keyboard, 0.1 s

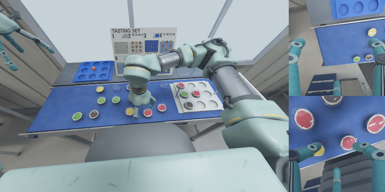R -17 428 232, 1 100 0, 68 -1 -73, 78, tips 0 -47 146, 40 24 147, -41 23 147. L -495 235 383, 0 100 0, 89 0 47, 142, tips 0 82 147, 71 -41 147, -71 -41 147. Base. Camera 505, 0 81 58, 100 0 0

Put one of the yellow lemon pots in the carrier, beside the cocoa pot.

R> a14 f5 w1 x1
